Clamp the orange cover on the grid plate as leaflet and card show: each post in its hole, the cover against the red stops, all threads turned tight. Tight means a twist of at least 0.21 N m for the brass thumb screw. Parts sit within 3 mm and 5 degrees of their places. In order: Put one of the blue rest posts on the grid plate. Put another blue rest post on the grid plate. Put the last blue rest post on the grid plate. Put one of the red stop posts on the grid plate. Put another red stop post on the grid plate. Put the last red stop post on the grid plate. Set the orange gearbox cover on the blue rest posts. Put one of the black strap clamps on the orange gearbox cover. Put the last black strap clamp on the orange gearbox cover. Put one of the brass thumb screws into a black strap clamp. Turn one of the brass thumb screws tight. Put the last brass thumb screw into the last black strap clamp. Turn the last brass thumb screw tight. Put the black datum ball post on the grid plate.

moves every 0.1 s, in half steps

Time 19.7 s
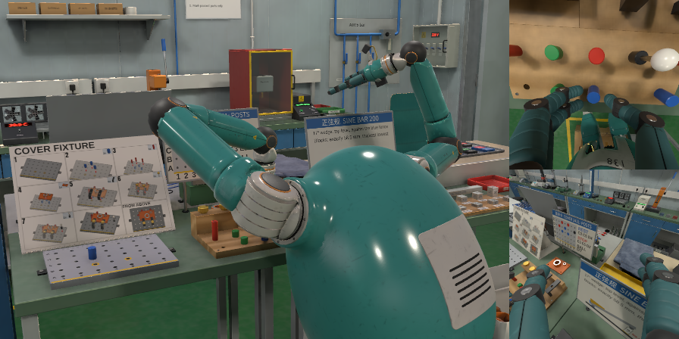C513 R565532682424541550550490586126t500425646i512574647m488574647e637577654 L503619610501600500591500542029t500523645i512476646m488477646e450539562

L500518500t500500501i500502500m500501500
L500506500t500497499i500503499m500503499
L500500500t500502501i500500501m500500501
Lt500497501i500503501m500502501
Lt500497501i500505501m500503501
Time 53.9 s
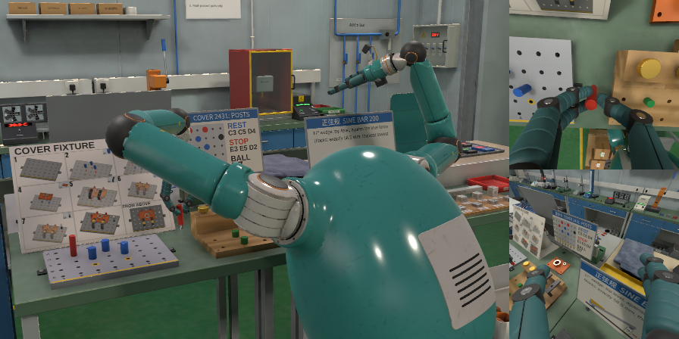C513 R565532682424541550550490586126t500425646i512574647m488574647e637577654 L443605613501600500591499542005t500511645i512490646m488488646e431544540

L398498480i500504498m500505498
L398500480t500495498i500504499
L398500480e490508477
L397500477t500494498m500506498e492506486
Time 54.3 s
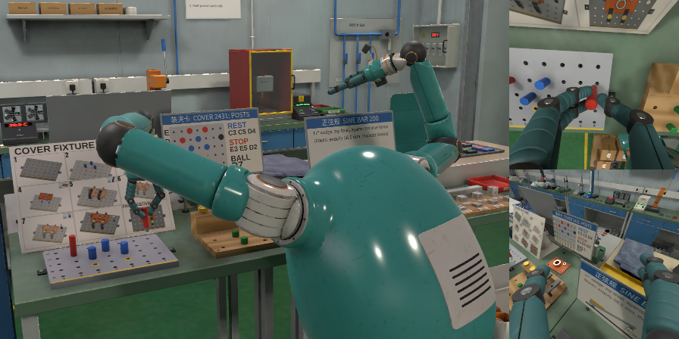C513 R565532682424541550550490586126t500425646i512574647m488574647e637577654 L421605608501600500591499542006t500512645i512490646m488488647e428547534

L397498479
L398500480
L398500480t500495498m500505498
L401500479t500496498i500503498m500504498
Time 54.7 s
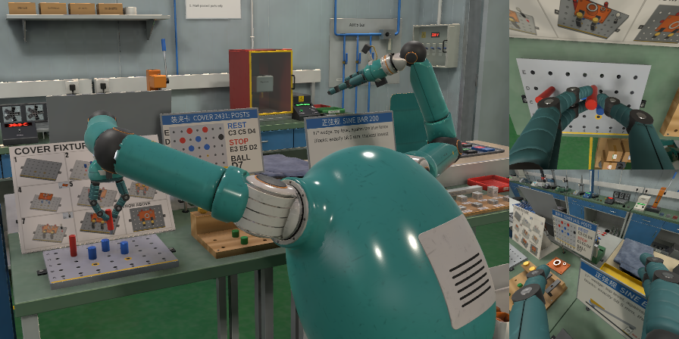C513 R565532682424541550550490586126t500425646i512574647m488574647e637577654 L398605603501600500591499542006t500512645i512490646m488488647e427550534

L415504482i500503499m500504499
L430508486i500502499
L458518492t500494498i500504499m500505498
L484522498i500505498m500506497
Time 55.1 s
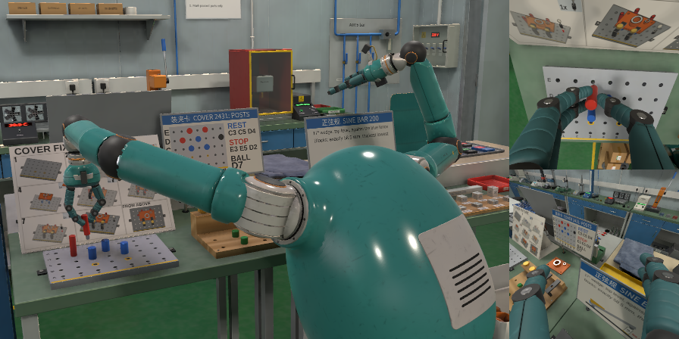C513 R565532682424542550550490586126t500425646i512574647m488574647e637577654 L386608601501600500591499542006t500512645i512490646m488488647e427554539

L496516500
L500508500m500506498
hold
hold
